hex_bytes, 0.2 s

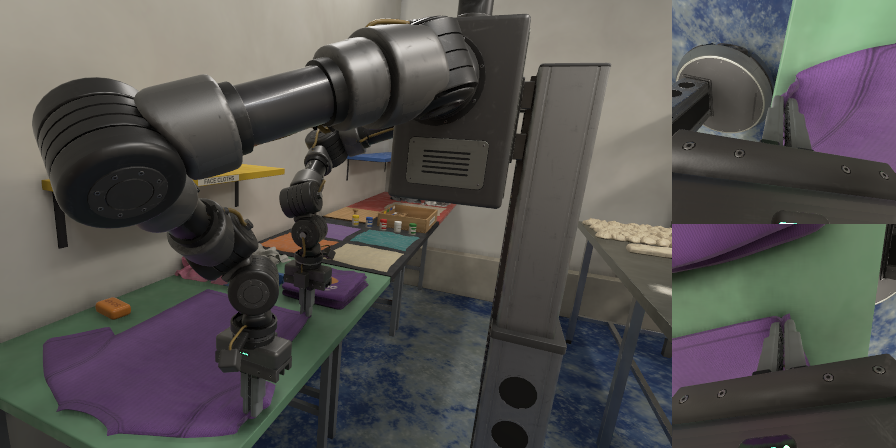R -49 443 909, 0 100 0, 92 0 -40, 4. L -108 434 541, 0 100 0, -92 0 40, 4. Base. Camera 467, 1 23 97, 100 -6 0

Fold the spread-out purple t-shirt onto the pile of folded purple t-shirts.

8008FE7F5800800800FFF7FE7107C2800800800FFF800800800
